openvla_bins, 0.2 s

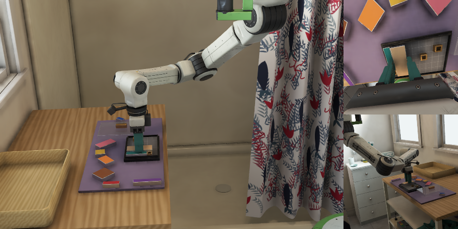R -115 110 1664, 4 92 39, -4 -39 92, 34. Base. Camera 792, -4 -92 -39

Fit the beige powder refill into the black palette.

128 128 128 128 128 128 134 128 128 128
